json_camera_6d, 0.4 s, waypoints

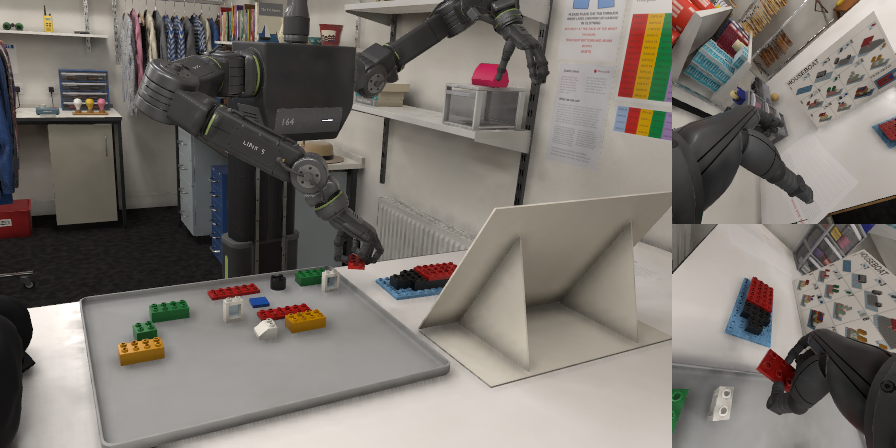R 40 79 1103, -6 95 30, 100 7 -4, 17, tips 14 19 91, 14 59 91, 5 38 52, -9 36 47, -18 35 43. L 401 -323 1282, -5 96 29, -59 -26 76, 81, tips 13 10 103, 18 -89 104, 3 -89 105, -11 -90 102, -24 -88 86. Base. Camera 471, 5 -95 -29
{"right": {"position": [0.040, 0.079, 1.103], "rotation": [0.056, -0.294, 0.954, 0.997, 0.071, -0.037], "gripper": 0.017, "thumb": [0.014, 0.019, 0.091], "index": [0.014, 0.059, 0.091], "middle": [0.005, 0.038, 0.052], "ring": [-0.009, 0.036, 0.047], "little": [-0.018, 0.035, 0.043]}, "left": {"position": [0.401, -0.323, 1.282], "rotation": [-0.804, 0.136, -0.578, -0.592, -0.263, 0.762], "gripper": 0.081, "thumb": [0.013, 0.010, 0.103], "index": [0.018, -0.089, 0.104], "middle": [0.003, -0.089, 0.105], "ring": [-0.011, -0.090, 0.102], "little": [-0.024, -0.088, 0.086]}, "base": [0.000, 0.000, 0.000]}

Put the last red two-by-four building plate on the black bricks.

{"right": {"position": [0.129, 0.068, 1.155], "rotation": [-0.277, -0.293, 0.915, 0.960, -0.037, 0.279], "gripper": 0.001, "thumb": [0.016, 0.036, 0.085], "index": [0.017, 0.043, 0.084], "middle": [0.005, 0.037, 0.053], "ring": [-0.009, 0.036, 0.046], "little": [-0.018, 0.035, 0.043]}, "left": {"position": [0.402, -0.324, 1.282], "rotation": [-0.804, 0.135, -0.578, -0.592, -0.264, 0.762], "gripper": 0.081, "thumb": [0.013, 0.010, 0.103], "index": [0.018, -0.089, 0.104], "middle": [0.003, -0.089, 0.105], "ring": [-0.011, -0.090, 0.102], "little": [-0.024, -0.088, 0.086]}, "base": [0.000, 0.000, 0.000]}
